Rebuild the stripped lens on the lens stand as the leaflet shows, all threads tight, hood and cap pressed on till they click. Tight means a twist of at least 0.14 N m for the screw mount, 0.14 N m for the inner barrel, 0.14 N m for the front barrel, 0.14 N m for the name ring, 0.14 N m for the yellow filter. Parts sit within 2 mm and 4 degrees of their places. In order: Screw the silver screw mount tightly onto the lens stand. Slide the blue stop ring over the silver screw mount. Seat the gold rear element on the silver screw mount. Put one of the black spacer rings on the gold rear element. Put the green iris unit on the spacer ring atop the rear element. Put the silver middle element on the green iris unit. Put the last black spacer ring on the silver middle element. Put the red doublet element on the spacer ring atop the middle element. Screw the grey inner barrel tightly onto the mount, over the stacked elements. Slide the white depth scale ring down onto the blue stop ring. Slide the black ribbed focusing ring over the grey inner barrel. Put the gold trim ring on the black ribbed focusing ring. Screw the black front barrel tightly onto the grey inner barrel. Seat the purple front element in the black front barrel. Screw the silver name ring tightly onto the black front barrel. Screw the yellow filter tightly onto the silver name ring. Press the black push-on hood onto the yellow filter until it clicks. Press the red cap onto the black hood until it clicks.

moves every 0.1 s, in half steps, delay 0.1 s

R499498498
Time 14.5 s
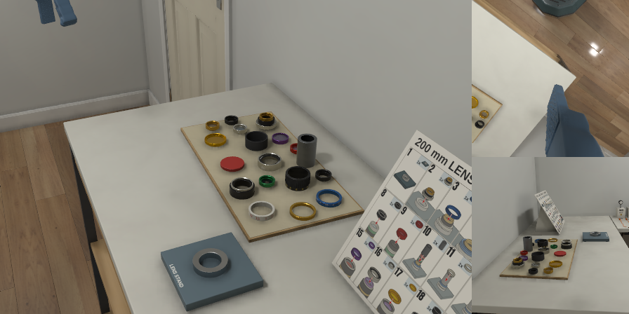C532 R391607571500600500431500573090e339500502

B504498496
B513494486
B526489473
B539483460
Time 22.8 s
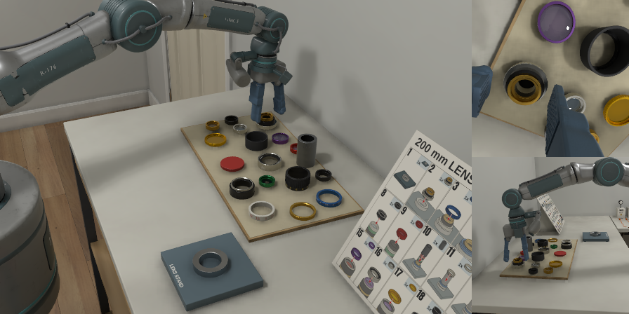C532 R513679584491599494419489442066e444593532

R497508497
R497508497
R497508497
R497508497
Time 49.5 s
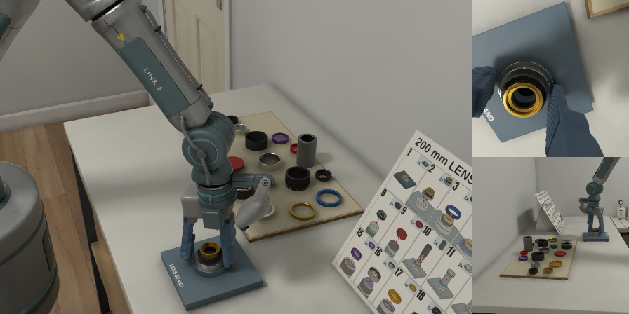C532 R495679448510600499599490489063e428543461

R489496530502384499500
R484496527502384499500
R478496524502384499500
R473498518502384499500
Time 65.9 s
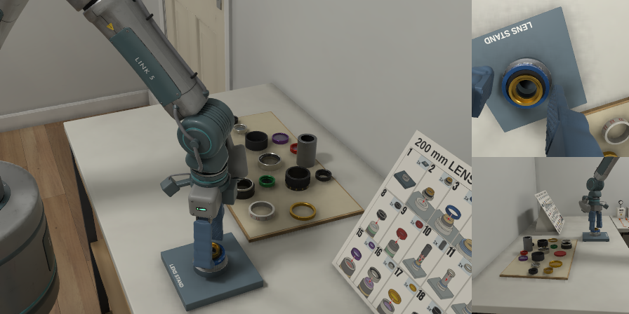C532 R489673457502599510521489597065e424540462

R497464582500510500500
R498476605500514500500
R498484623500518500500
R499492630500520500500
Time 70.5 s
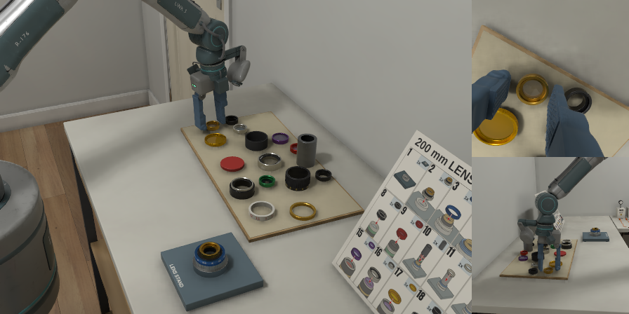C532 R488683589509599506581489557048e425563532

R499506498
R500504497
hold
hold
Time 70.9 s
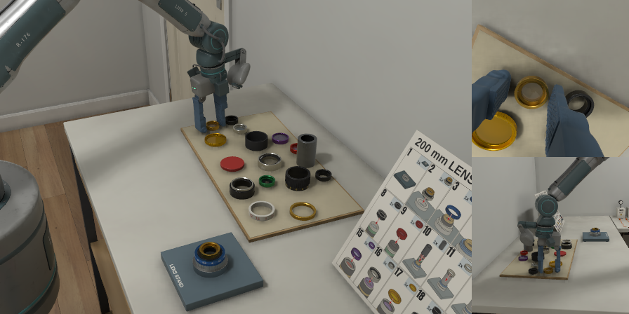C532 R488685589509599506581489557048e426564532

R497496497500500500476
hold
hold
hold
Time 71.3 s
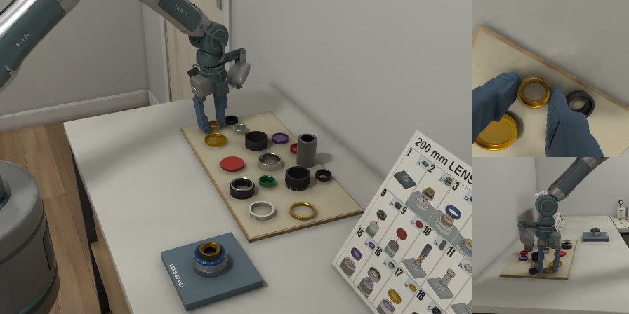C532 R488685589509599506581489557037e426564532

hold
hold
R499482496
R499466490
R500452469
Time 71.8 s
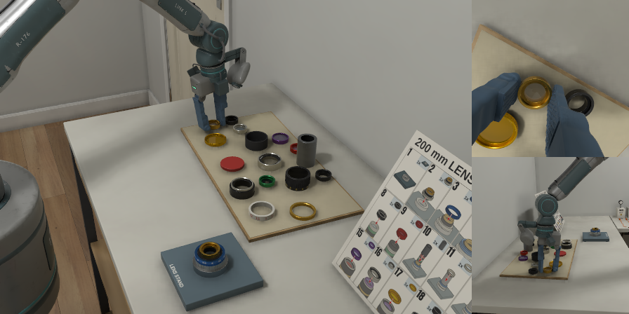C532 R488683589509599506581489557036e426564532

R499450443
R499450413
R501456391
R501462375
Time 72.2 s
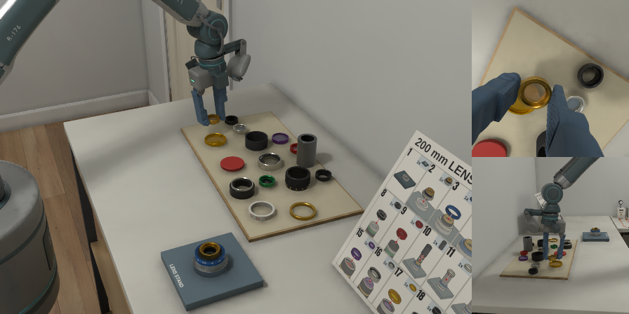C532 R488674577509599507581488557036e423555524

R501468370
R500472365
R501478362
R501480362
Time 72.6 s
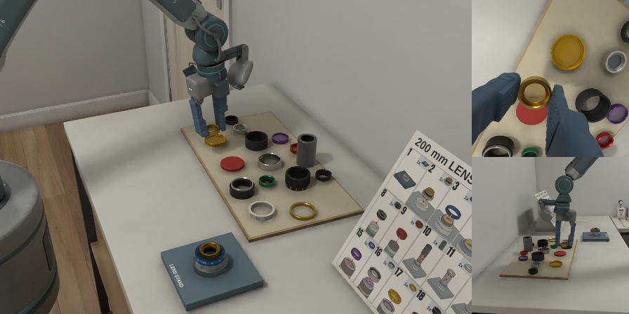C532 R489668551509599507581488557036e420544510

R499482364
R500484365
R502486364
R501490362
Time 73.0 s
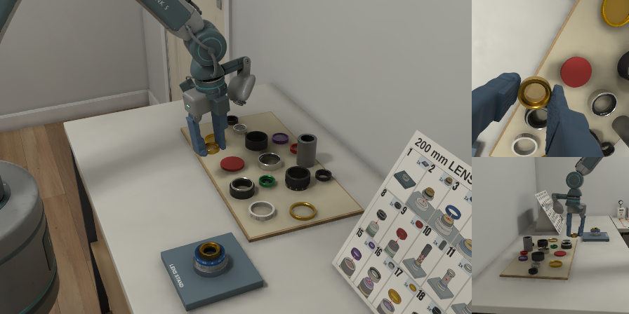C532 R489665523509599507581488557036e418537496

R501492362
R499494364
R500494365
R502496364
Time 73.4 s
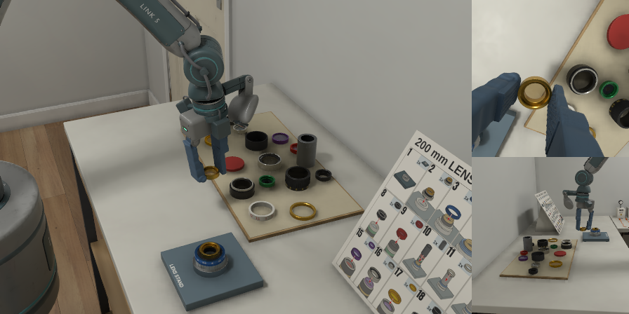C532 R490664496509599507581489557036e416534483

R502498364
R500504368
R499506377
R501508394
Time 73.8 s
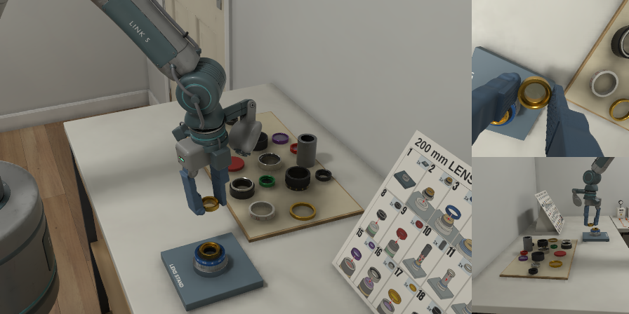C532 R491664469509599507581489557036e416534471

R501512412499500498500
R499518438
R499518459
R499510480
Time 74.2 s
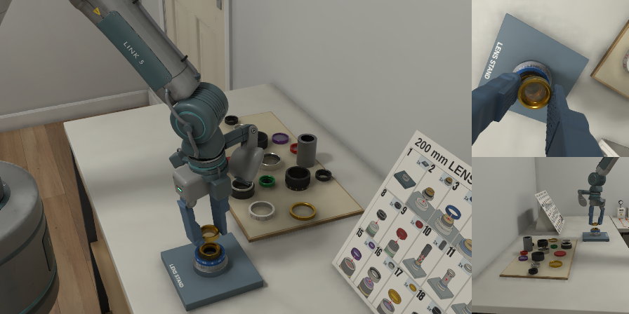C532 R491667453509599507581488557036e419536463

hold
hold
R498498501
hold
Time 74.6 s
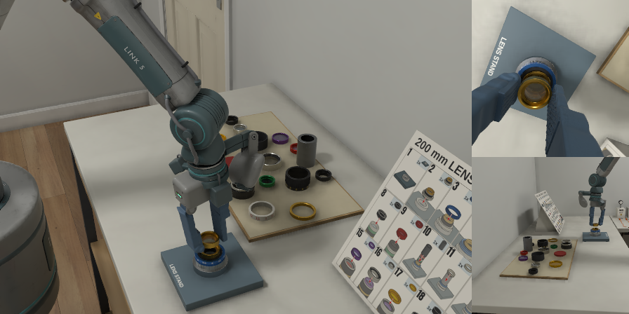C532 R491669451509599506581489557036e420537462

hold
hold
R498496504
hold
R497498503
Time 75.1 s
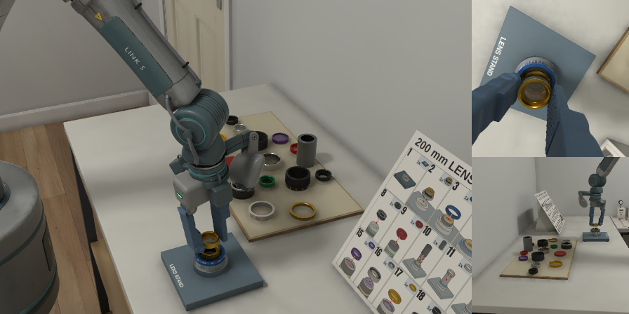C532 R491669451509599506581489557036e420537462

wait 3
R497498503
R498502501
R498506501
R498508501
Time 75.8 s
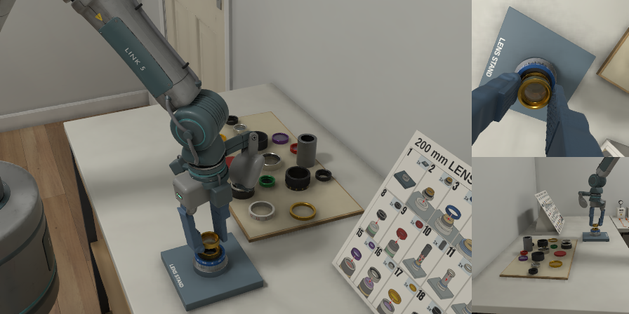C532 R491669451509599506581489557036e420537462

R497508500
R496508501
R497508500
R498508501
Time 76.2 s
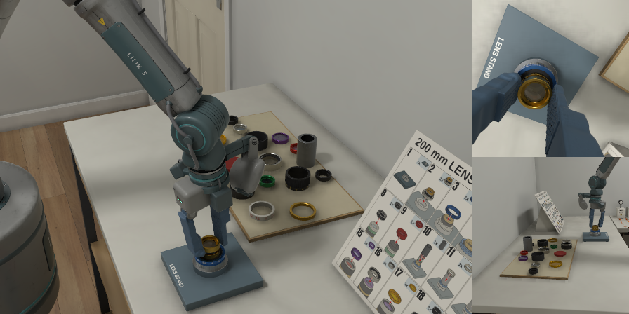C532 R491672451509599507581489557036e421538461

R498506501
hold
hold
R497498503500500500510
R500496503
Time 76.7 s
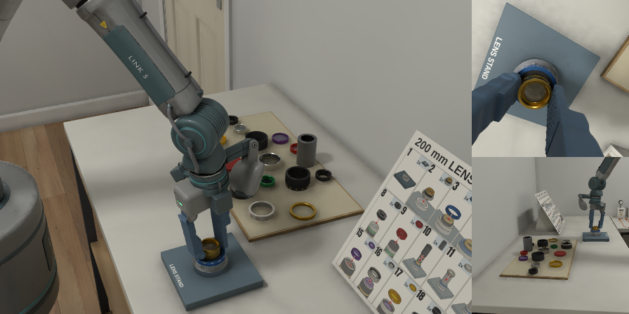C532 R491673451510599506581489557036e422539461

hold
hold
hold
R497494500
R497482503
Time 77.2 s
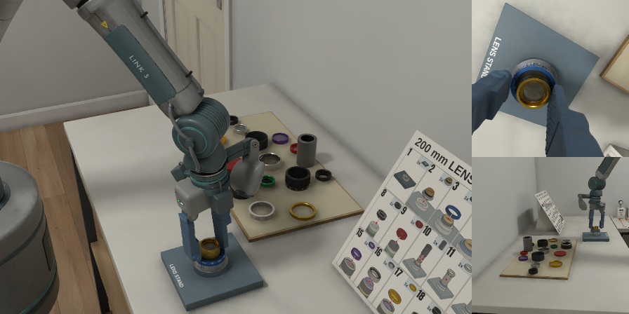C532 R492673452509599506581489557047e422539461

R499468508
R500464531
R503466558
R505474588
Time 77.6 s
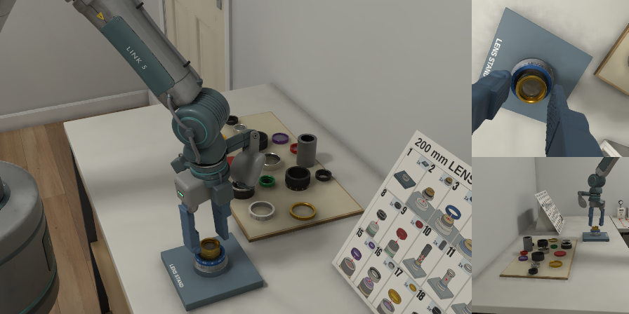C532 R492668454510599507581488557047e420537463

R506482608500502500500
R505490622
R506494627
R506498630
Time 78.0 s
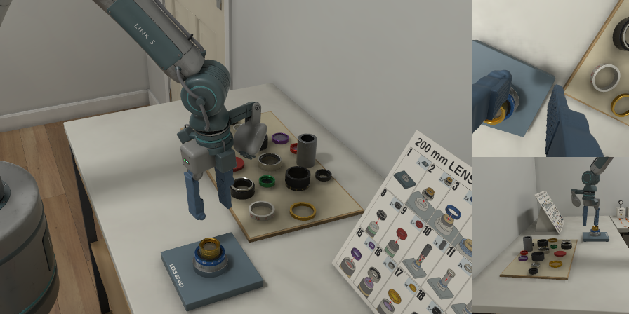C532 R493665474509599506582489556047e418535473

R507500631
R507500631
R509502630
R507504628
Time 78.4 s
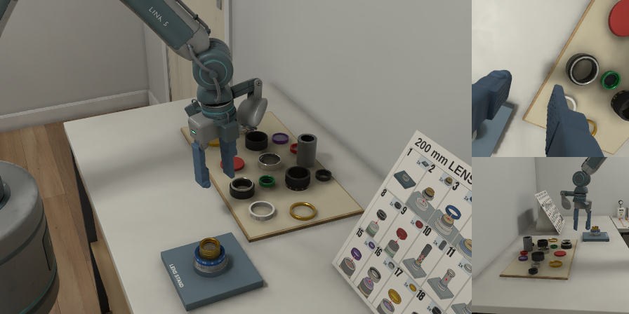C532 R495665500509599506582489556047e419536484

R507508628
R509508630
R509510630
R509510630
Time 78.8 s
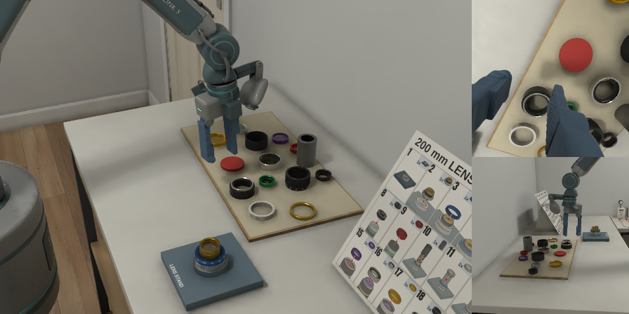C532 R496666526509599506582489556047e422540496

R507510628
R507512628
R507514628
R509516627
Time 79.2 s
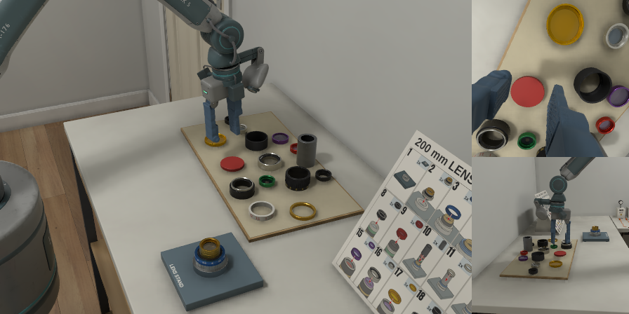C532 R497669552509599506582489556047e425548510

R509518627502502499500
R509520621
R508522614
R507522597
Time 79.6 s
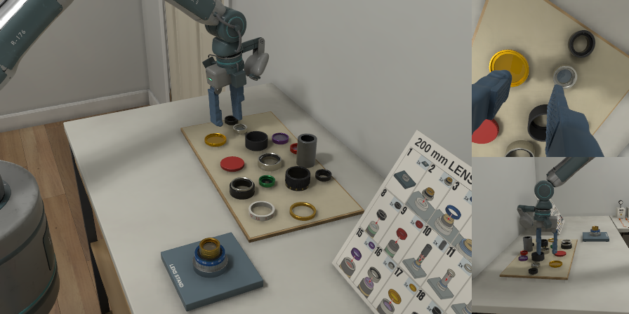C532 R499673578509599505583489555047e428559524

R504522578
R504522554
R503520534
R502512514
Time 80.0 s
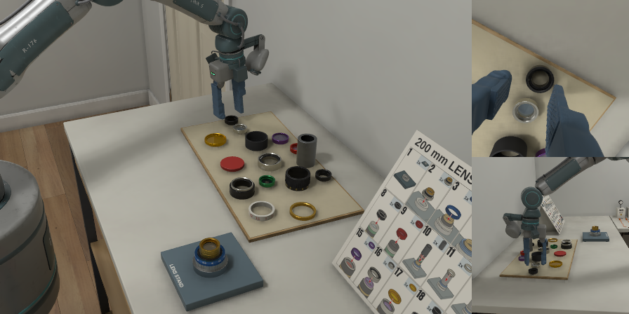C532 R500678595510599505583489555047e430571534

hold
hold
hold
hold
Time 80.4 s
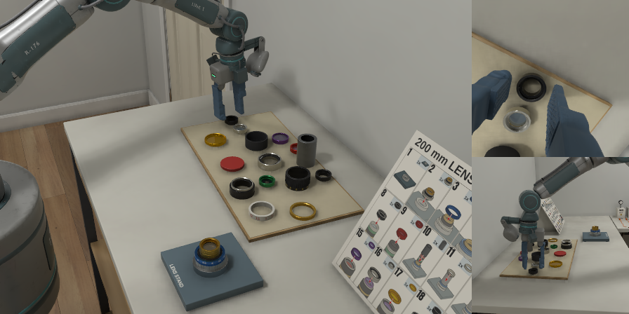C532 R500680597510599506582488555047e431573535

hold
hold
R499496496
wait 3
R499498496
R500502494
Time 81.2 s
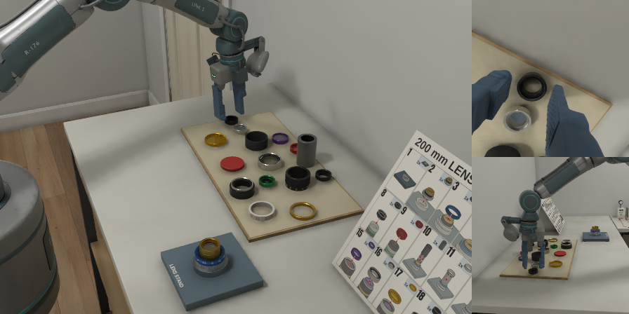C532 R500680597510599506582488555047e431573535

R500506494
R500508497
R499508498
R499508498
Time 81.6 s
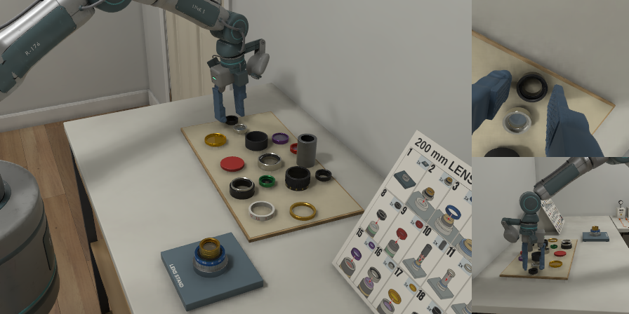C532 R500681597510599506582488555047e431574535

R497506497
R499506496
R499506496
R499508498
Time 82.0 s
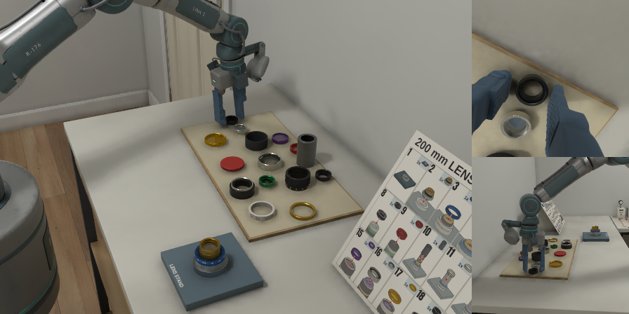C532 R500683597510599506582488555047e432575535

R499504498
R499500498
hold
R497496497501500502477
hold
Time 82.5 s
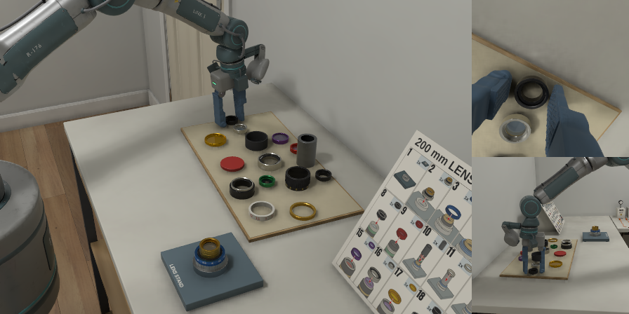C532 R500685597510599506582488555047e432576536

R500496497500500500500
hold
hold
hold
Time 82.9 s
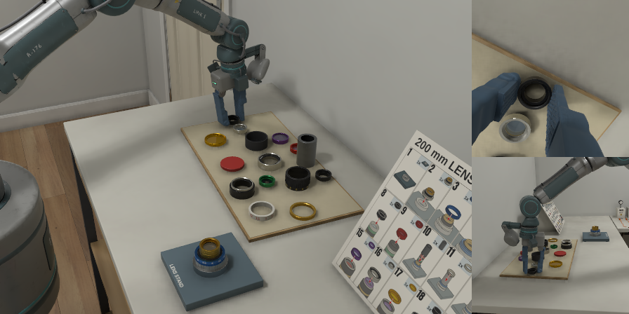C532 R500685597509599506582489555037e432576536

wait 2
R497482497
R499462496
R499438490
R496428477
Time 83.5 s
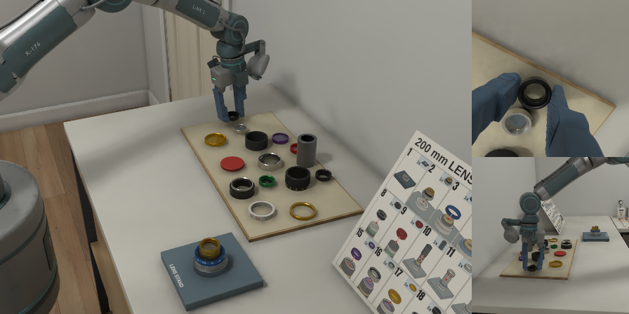C532 R500680597510599506582488555036e431574535

R494426444
R491432410
R490444384
R490456372
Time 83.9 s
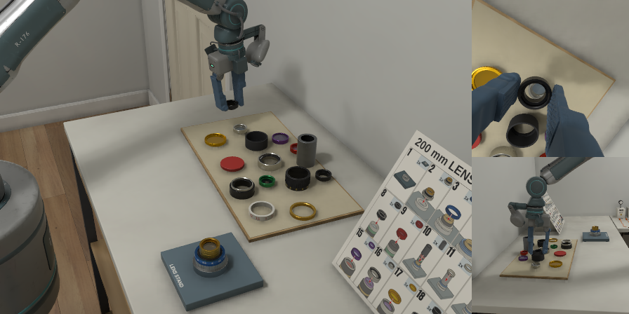C532 R500667584510599507582488555036e428562527

R488468366
R488472363
R488478363
R489482362
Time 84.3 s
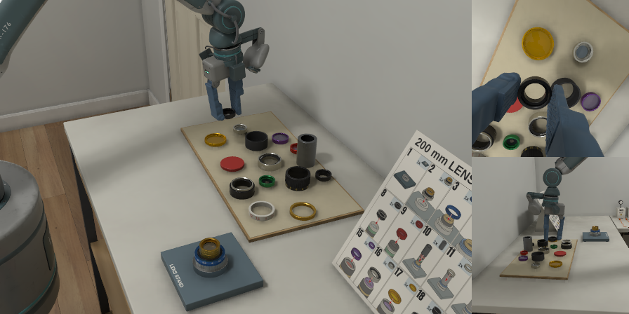C532 R498661558510599507582488555036e423547512

R489488362
R489490362
R488492363
R488494363
